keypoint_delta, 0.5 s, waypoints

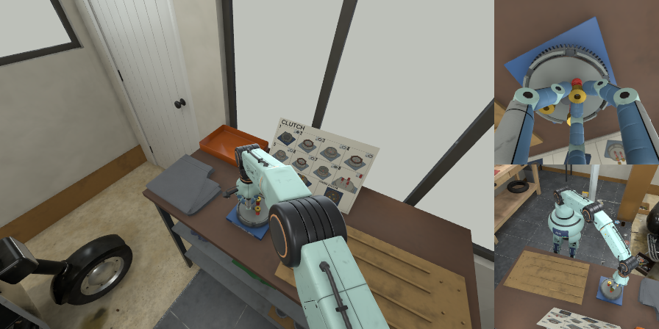R 4 692 491, 0 100 0, -2 0 100, 17, tips 0 -16 146, 15 9 146, -14 9 146. Base. Camera 776, 0 70 72, 100 0 0

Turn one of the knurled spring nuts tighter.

R500501501491500514509500482t500510495i486493493m511493494 B500500500
